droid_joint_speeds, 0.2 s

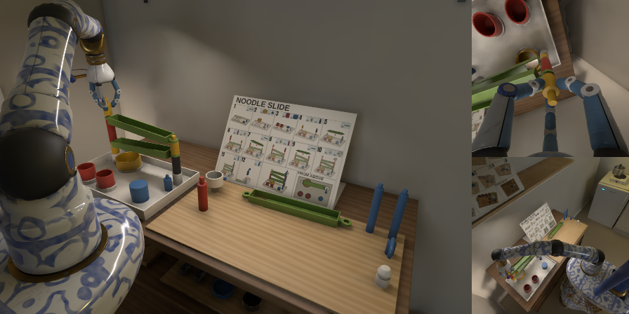R joints -44 52 -3 49 2 72 3, 535 436 237, 10 8 -99, 77 62 13, 22, tips 0 -19 146, 16 9 146, -17 10 146. Torso joints 571. Base. Camera -151 -484 554, 78 45 -44, 50 -87 0

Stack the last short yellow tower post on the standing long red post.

[0.00, 0.00, 0.00, 0.03, 0.00, -0.03, 0.00, 0.95, 0.000, 0.000, 0.000, 0.000, 0.000, 0.000, 0.000, 0.000, 0.000, 0.000, 0.000, 0.000, 0.00]
